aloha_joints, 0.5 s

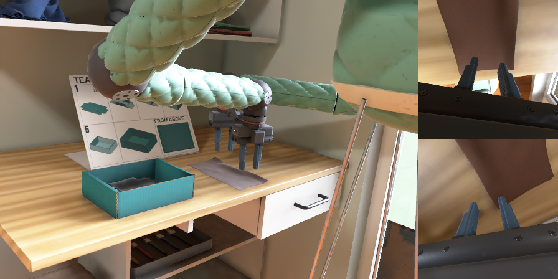R joints 25 43 -36 94 50 -93 -124, 727 -385 854, -3 2 -100, 47 88 0, 35. L joints 59 -1 -97 86 58 -83 63, 562 -297 853, 0 0 -100, -47 -88 0, 35. Torso joints 885. Base. Camera -83 670 1221, 62 -74 -25, -75 -65 7
[1.026, -0.011, -1.690, 1.508, 1.021, -1.441, 1.103, 0.32, 0.441, 0.754, -0.622, 1.644, 0.879, -1.620, -2.160, 0.32, 0.885, 0.000, 0.000, 0.000]

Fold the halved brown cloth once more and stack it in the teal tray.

[1.090, 0.030, -1.726, 1.511, 1.086, -1.391, 0.732, 0.38, 0.361, 0.738, -0.508, 1.680, 0.941, -1.683, -1.852, 0.38, 0.885, 0.000, 0.000, 0.000]
